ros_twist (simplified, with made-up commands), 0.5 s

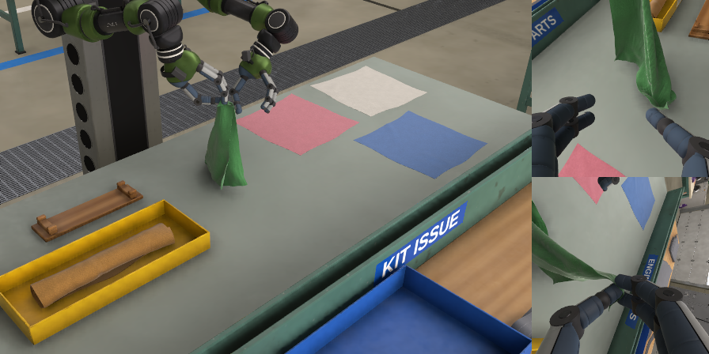R 465 -78 1051, 56 54 -63, 45 44 77, 0, tips 0 -6 144, 12 2 145, -12 2 146. L 389 95 940, 49 -56 -67, -86 -44 -27, 60, tips 0 39 146, 12 -38 147, -12 -38 147. Base. Camera 1497 -982 1724, -59 60 -54, 71 71 2

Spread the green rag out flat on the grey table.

right_twist: {linear: {x: 0.008, y: 0.005, z: 0.119}, angular: {x: 0.14, y: -0.14, z: -0.01}}
right_gripper: {position: 0.000}
right_thumb: {thumb_x: 0.000, thumb_y: 0.000, thumb_z: 0.000}
right_index: {index_x: 0.000, index_y: 0.000, index_z: 0.000}
right_middle: {middle_x: 0.000, middle_y: 0.000, middle_z: 0.000}
left_twist: {linear: {x: -0.013, y: -0.018, z: 0.020}, angular: {x: -0.58, y: -0.08, z: 0.21}}
left_gripper: {position: 0.060}
left_thumb: {thumb_x: 0.000, thumb_y: 0.000, thumb_z: 0.000}
left_index: {index_x: 0.000, index_y: 0.000, index_z: 0.000}
left_middle: {middle_x: 0.000, middle_y: 0.000, middle_z: 0.000}
cmd_vel: {linear: {x: 0.000, y: 0.000}, angular: {z: 0.000}}
